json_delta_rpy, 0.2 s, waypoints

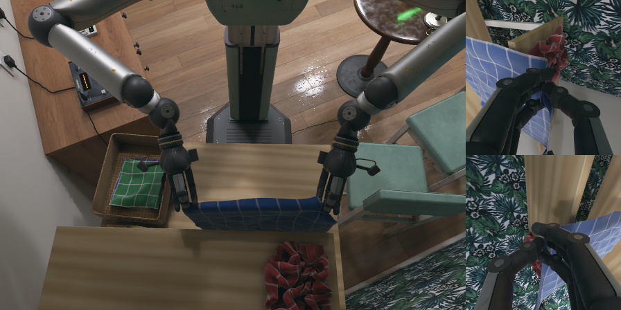R 682 -182 1207, 86 22 -46, -45 -12 -89, 0, tips 0 -7 144, 23 -5 144, 0 9 150, -23 -3 144. L 685 175 1204, 85 -24 -47, 46 -13 88, 0, tips 0 9 145, 23 5 144, 0 -8 150, -23 4 144. Base. Camera 874 -39 2008, -38 -3 -93, -1 100 -3

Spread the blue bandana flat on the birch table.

{"right": {"position": {"x": 0.6, "y": -0.1, "z": -1.0}, "thumb": {"thumb_x": 0.0, "thumb_y": 9.1, "thumb_z": -4.3}, "index": {"index_x": 0.0, "index_y": 0.4, "index_z": 0.4}, "middle": {"middle_x": 0.0, "middle_y": -13.9, "middle_z": -5.6}, "ring": {"ring_x": 0.0, "ring_y": 0.9, "ring_z": 0.7}}, "left": {"position": {"x": 0.6, "y": 0.0, "z": -2.0}, "rotation": {"roll": 0.0, "pitch": -0.1, "yaw": 0.0}, "thumb": {"thumb_x": 0.0, "thumb_y": -11.7, "thumb_z": -5.6}, "index": {"index_x": 0.0, "index_y": 0.3, "index_z": -0.2}, "middle": {"middle_x": 0.0, "middle_y": 13.4, "middle_z": -5.8}, "ring": {"ring_x": 0.0, "ring_y": 1.0, "ring_z": -0.5}}}
